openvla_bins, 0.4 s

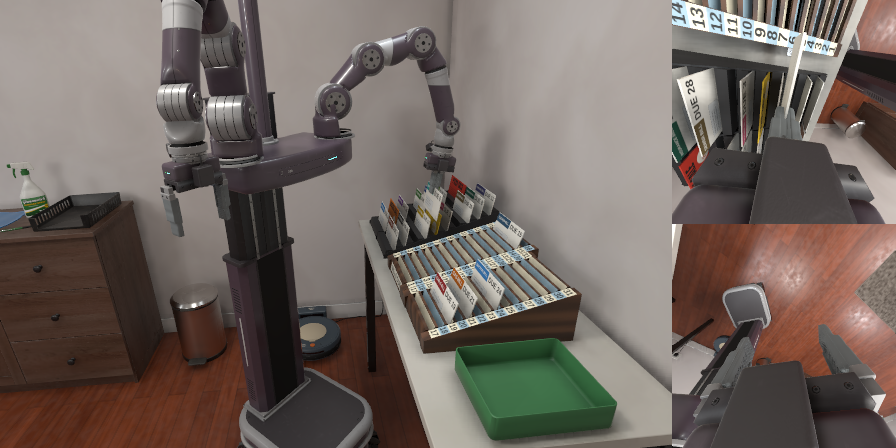R -264 -6 804, 5 93 36, -64 31 -70, 94. L 340 -119 1421, -13 92 36, -99 -10 -11, 2. Base. Camera 671, -5 -93 -37

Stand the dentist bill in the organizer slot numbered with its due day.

128 128 128 128 128 128 255 130 168 60 128 128 128 0 128 128 128
